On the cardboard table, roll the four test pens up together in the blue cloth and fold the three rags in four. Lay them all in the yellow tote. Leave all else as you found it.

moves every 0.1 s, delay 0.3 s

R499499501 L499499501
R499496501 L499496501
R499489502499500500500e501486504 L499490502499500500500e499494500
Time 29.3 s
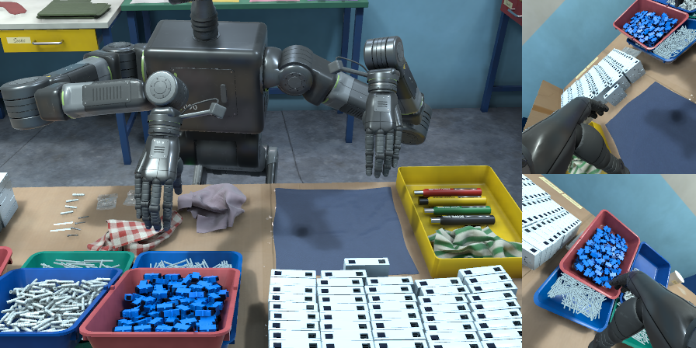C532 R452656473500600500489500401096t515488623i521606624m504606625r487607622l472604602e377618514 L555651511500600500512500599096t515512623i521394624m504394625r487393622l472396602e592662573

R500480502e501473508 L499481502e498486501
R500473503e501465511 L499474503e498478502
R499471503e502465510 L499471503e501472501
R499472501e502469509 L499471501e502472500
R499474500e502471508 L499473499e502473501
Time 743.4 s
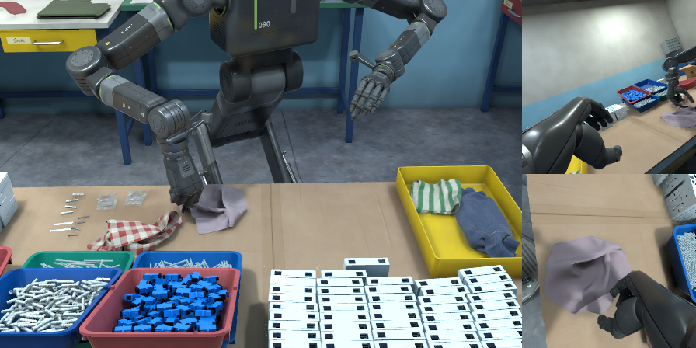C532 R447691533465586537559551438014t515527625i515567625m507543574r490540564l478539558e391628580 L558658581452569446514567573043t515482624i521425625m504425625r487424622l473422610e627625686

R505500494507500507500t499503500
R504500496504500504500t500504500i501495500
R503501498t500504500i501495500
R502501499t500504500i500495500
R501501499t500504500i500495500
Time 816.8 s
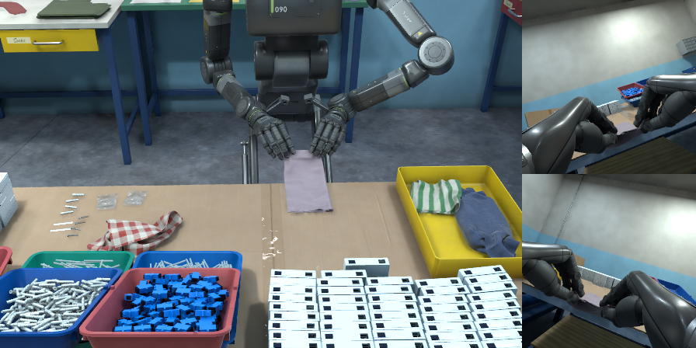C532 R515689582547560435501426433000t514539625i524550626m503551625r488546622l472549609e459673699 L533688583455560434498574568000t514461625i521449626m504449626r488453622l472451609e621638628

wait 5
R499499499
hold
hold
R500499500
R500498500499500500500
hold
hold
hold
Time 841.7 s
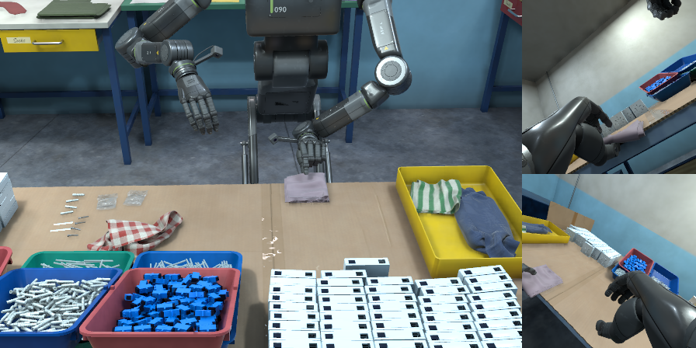C532 R464660568526593472526466410044t515517624i521577625m504576625r487577622l473579609e401642665 L526696564496547412499588547016t515475624i516431625m506457574r490460566l478461560e592652625

L501501502t500498501i500503501m500500501r500500501
L501501502t500497500i500504500
L501502502t500496500i500505500
L501502502t500495500i501505500
Li501505500
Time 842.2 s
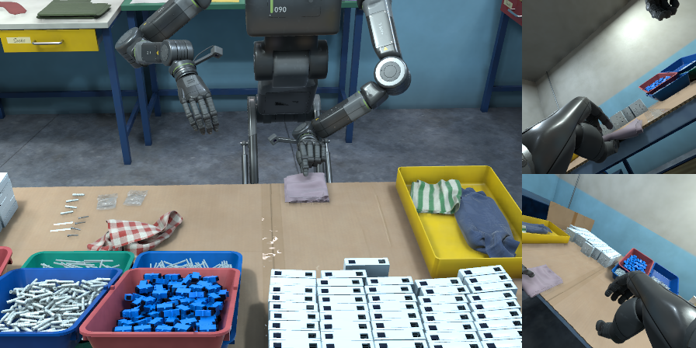C532 R464660568526593472526466410044t515517624i521577625m504576625r487577622l473579609e401642665 L526698565496547412499588547007t515469624i515438625m506457574r490460567l479461560e591652626

L501501501t500496500i501505500
Lt499495500i500505500
Li500505500
Lt500495500i501505500
Lt500494500i501506499
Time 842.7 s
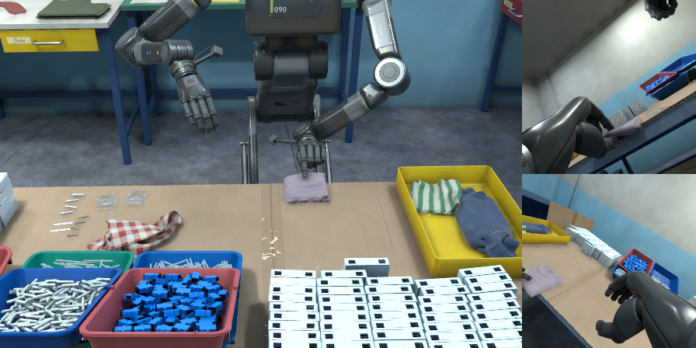C532 R464660568526593472526466410044t515517624i521577625m504576625r487577622l473579609e401642665 L526698565496547412499588547000t515462625i516445626m506457574r490460567l479461560e591653626

Lt500493499i501507498
Lt500494499i500505499
Lt501490496i502511496m500500499r500500498l500500499
Lt502484494i503516494m500500497r500500497l500500497
Lt502481493i503518493r500500497
Lt502479493i503518493m500500497r500500497l501500497
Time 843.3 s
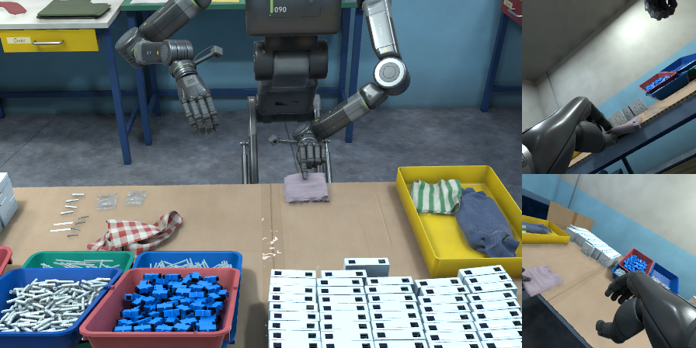C532 R464660568526593472526466410044t515517624i521577625m504576625r487577622l473579609e401642665 L526698565496547412499588547000t515462626i516446626m506457574r490460567l479461560e591653626

Lt501478493m500500497r500500497l501499497
Lm500500497r500500497
Lm500500497r500500497l500500498
Lm500500497r500500497l500500498
Lm500500497l500500498
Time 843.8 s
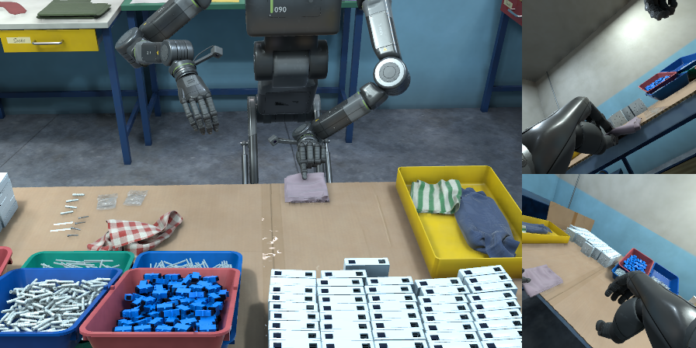C532 R464660568526593472526466410044t515517624i521577625m504576625r487577622l473579609e401642665 L526698565496547412499588547000t514463626i516448626m506457569r490460561l479460555e591653626

Lm500500497r500499498l500499498
Lm500500497
Lm500499498r500499499l500499499
Lm500499498r499499499l500499499
Lm500499499
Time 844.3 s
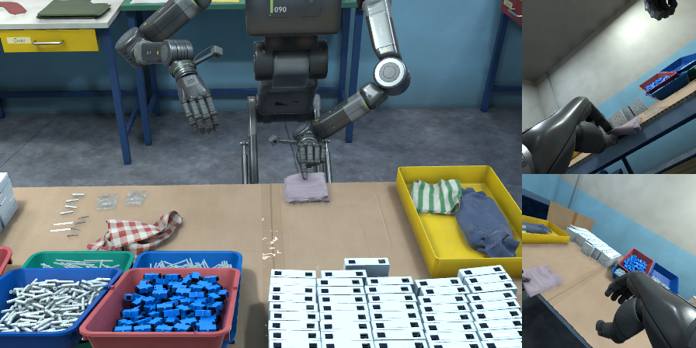C532 R464660568526593472526466410044t515517624i521577625m504576625r487577622l473579609e401642665 L526698565496547412499588547000t514463626i516448626m506457565r490460558l479460552e591653626

L501494499503500500500m500499499r499499499
L501485495509500500500r500499499
L501478492514500500500r500498499
L502475490515500500500e518478485
L502475490515500500500e516477486
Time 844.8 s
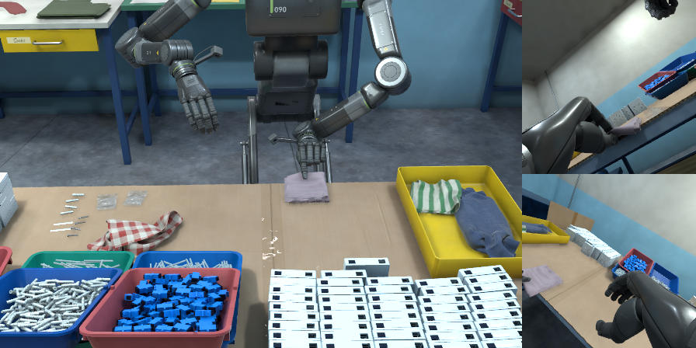C532 R464660568526593472526466410044t515517624i521577625m504576625r487577622l473579609e401642665 L526695564497554416499584554000t514463626i516448626m506455563r490458556l478458551e594651625

L502476489514500501500e514478488
L502476488514500501500e513479490
L503478488513500501500e511480490
L504477487513500500500
L505479488513500500500
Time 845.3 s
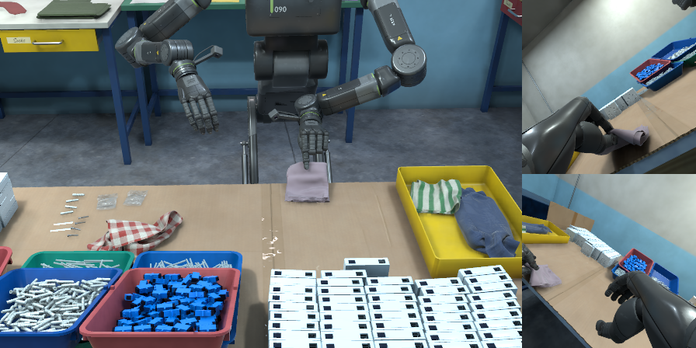C532 R464660568526593472526466410044t515517624i521577625m504576625r487577622l473579609e401642665 L527684559497574432499568574000t514463626i517448626m506455563r490457556l478458551e601640618

L506478487513500501500
L507478487512500501500
L508479488511500500500e507477491
L509479488511500500500
L510479488512500501500
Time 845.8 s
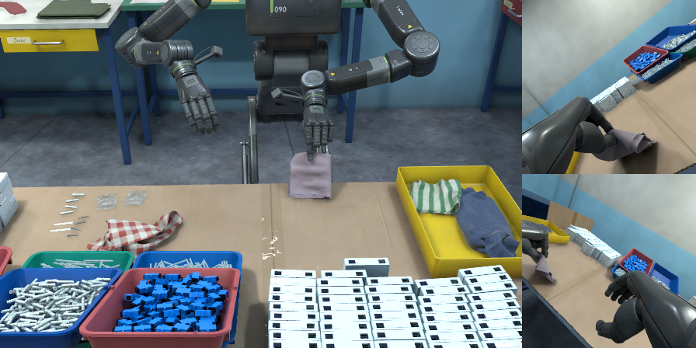C532 R464661568526593472526466410044t515517624i521577625m504576625r487577622l473579609e401642665 L529674553496587450498550587000t514463626i517448626m506455563r490457556l478458551e606630614

L511480488511500501500
L512480489510500500500
L514482491508500500500
L515482491507500501500
L516483491506500501500
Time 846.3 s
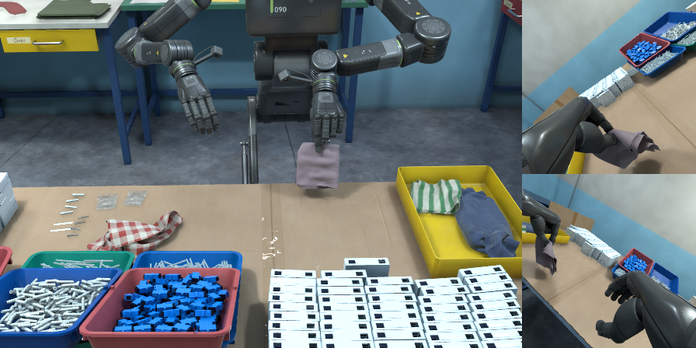C532 R464661568526593472526466410044t515517624i521577625m504576625r487577622l473579609e401642665 L534664547496595468498532595000t514463626i517448626m506455563r490457556l478458551e610619611

L517483490506500500500e509482500
L516484491506500500500e509482500
L513487493504500500500
L507493497502500500500
hold
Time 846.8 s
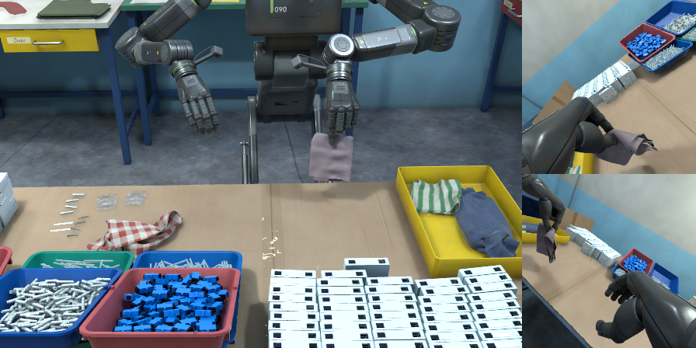C532 R464661568526593472526466410044t515517624i521577625m504576625r487577622l473579609e401642665 L541657542496598478498522598000t514463626i517449626m506455563r490457556l478458551e615611611

hold
hold
hold
hold
hold
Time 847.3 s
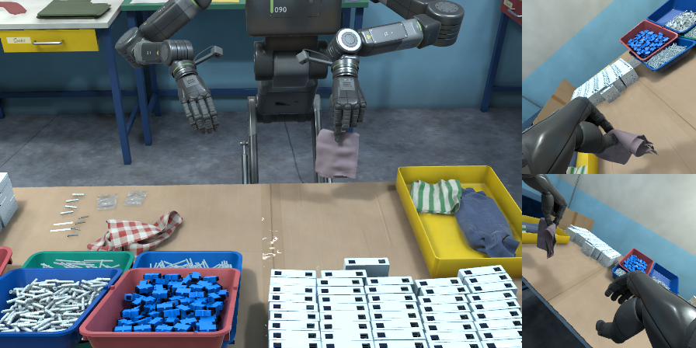C532 R464661568526593472526466410044t515517624i521577625m504576625r487577622l473579609e401642665 L542656542496598479498521598000t514463626i517449626m506455563r490457556l478458551e615610611

hold
hold
hold
hold
hold
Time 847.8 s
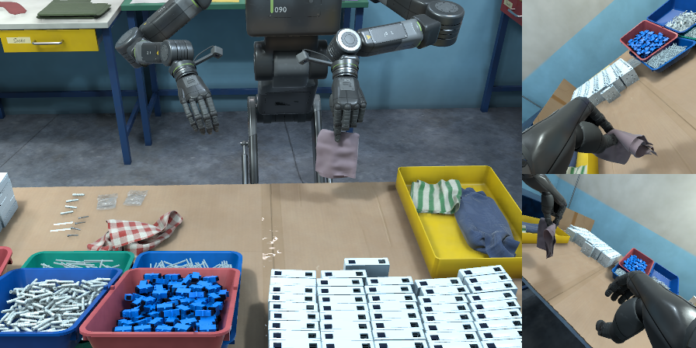C532 R464661568526593472526466410044t515517624i521577625m504576625r487577622l473579609e401642665 L542656542496598479498521598000t514463626i517449626m506455563r490457556l478458551e615610611

hold
hold
hold
hold
hold
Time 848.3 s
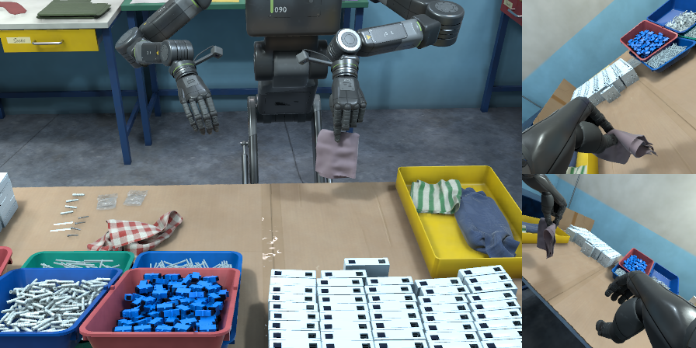C532 R464661568526593472526466410044t515517624i521577625m504576625r487577622l473579609e401642665 L542656542496598479498521598000t514463626i517449626m506455563r490457556l478458551e615610611

B506504500
B517511499
B531520498
B540527498
B545531498
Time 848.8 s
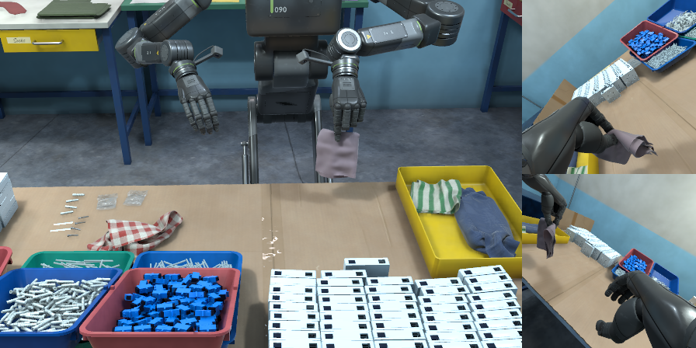C532 R465660566526592472526465410044t515517624i521577625m504576625r487577622l473579609e403642663 L543655541496598478498522598000t514463626i517449626m506455563r490457556l478458551e617610608

B544530498
B536525498
B525517499
hold
hold
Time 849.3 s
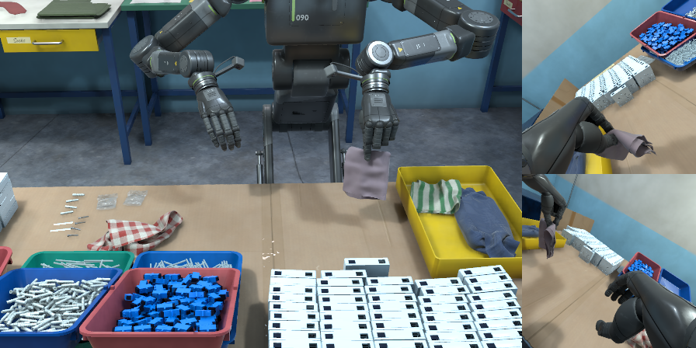C532 R481661543525593472525466409044t515517624i521577625m504576625r487577622l473579609e418642643 L559656517495598480499520598000t514463626i517449626m506455563r490457556l478458551e632610586

hold
hold
hold
R503500497
hold
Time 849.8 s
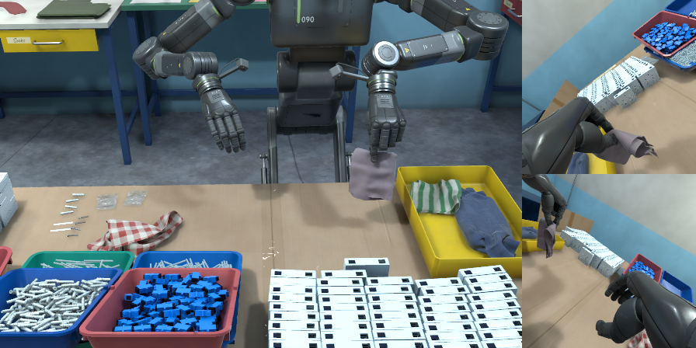C532 R481660543526592472525465410044t515517624i521577625m504576625r487577622l473579609e419642641 L559655517496598479499521598000t514463626i517449626m506455563r490457556l478458551e633610584

hold
hold
hold
L509499494
L516499488501500499500
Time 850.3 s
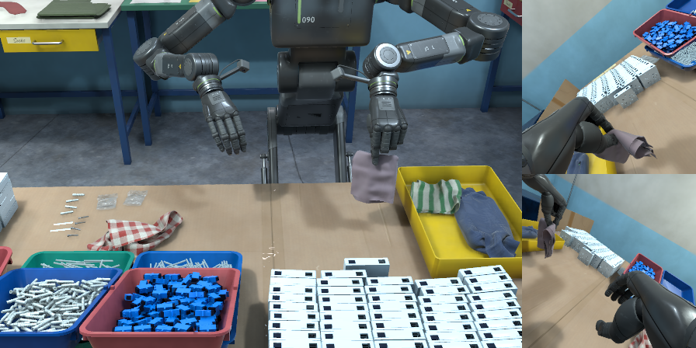C532 R482660542526593472525466410044t515517624i521577625m504576625r487577622l473579609e419642640 L560656516496598479499521598000t514463626i517449626m506455563r490457556l478458551e633610584

L521499484
L520498485501499499500
L520498485
L519498486
L520499485500500499500
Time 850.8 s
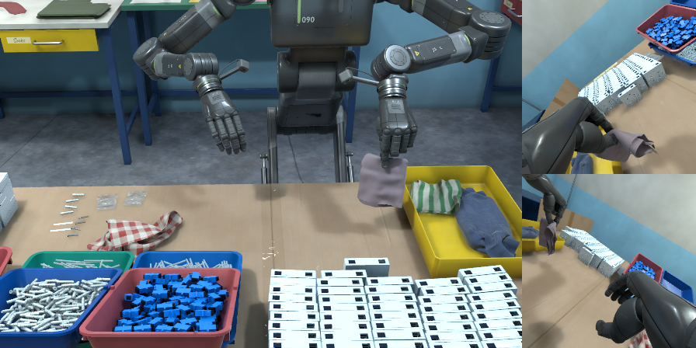C532 R482661542526593472525466409044t515517624i521577625m504576625r487577622l473579609e419642640 L566656510497598480499520598000t514463626i517449626m506455563r490457556l478458551e635609585

L520498485501500499500
L520498485501499499500
L519498486500499499500e502494500
L519499486500500499500
L519499485501500499500
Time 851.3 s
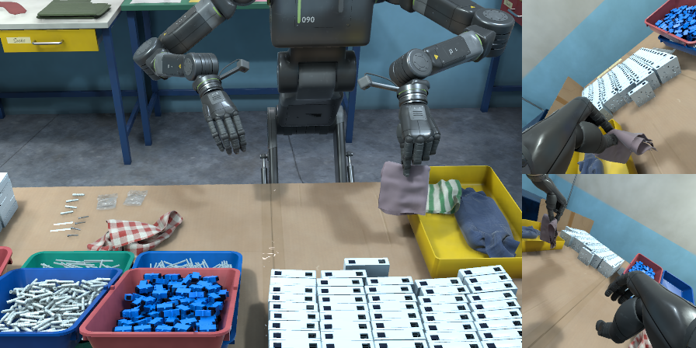C532 R482660542526593472525466410044t515517624i521577625m504576625r487577622l473579609e419642640 L577655501499598482498518598000t514463626i517449626m506455563r490457556l478458551e637608586

L519499485
L518499485501500499500
L519500484
L518500484
L519500484501499500500
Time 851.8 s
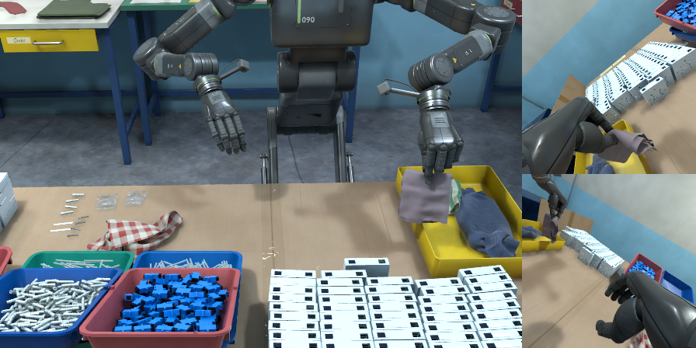C532 R482660542526593472525466410044t515517624i521577625m504576625r487577622l473579609e419642640 L586656493500599483498517599000t514463626i517449626m506455563r490457556l478458551e637606585

L518500485
L517500485501500499500
L517501485
L515504486
L513508487
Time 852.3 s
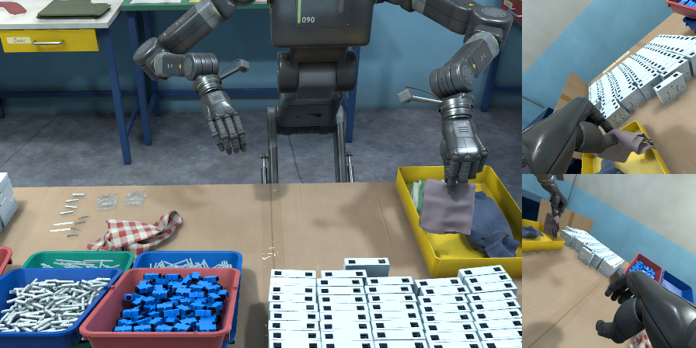C532 R482660542525593472525466410044t515517624i521577625m504576625r487577622l473579609e419642640 L595657484502599486498514599000t514463626i517449626m506455563r490457556l478458551e634606584

L509513489500500500500
L506515491
L502511495
hold
hold
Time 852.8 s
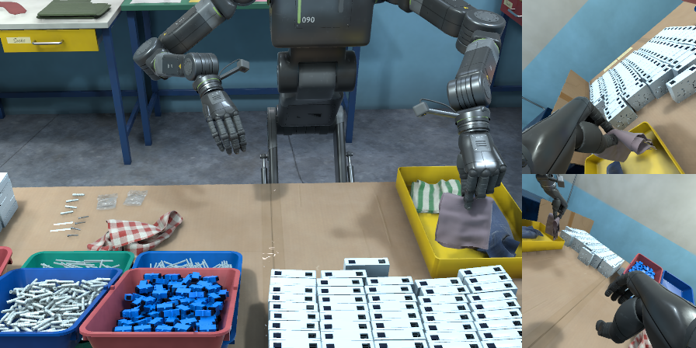C532 R482660542525593472525466410044t515517624i521577625m504576625r487577622l473579609e419642640 L600662478502599486498514599000t514463626i517449626m506455563r490457556l478458551e629608581

hold
hold
hold
hold
hold
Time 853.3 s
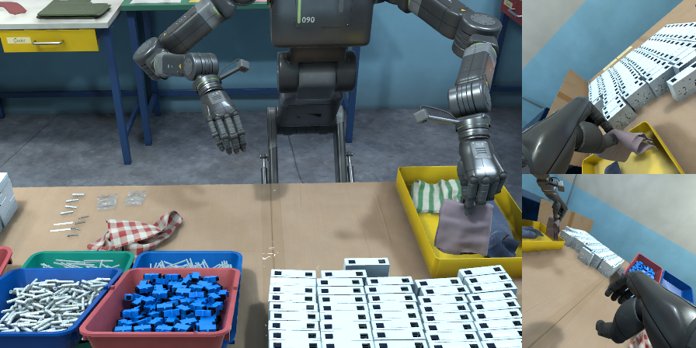C532 R482660542526593472525466410044t515517624i521577625m504576625r487577622l473579609e419642640 L600663477502599486498514599000t514463626i517449626m506455563r490457556l478458551e628609581

hold
hold
L501498502
hold
hold
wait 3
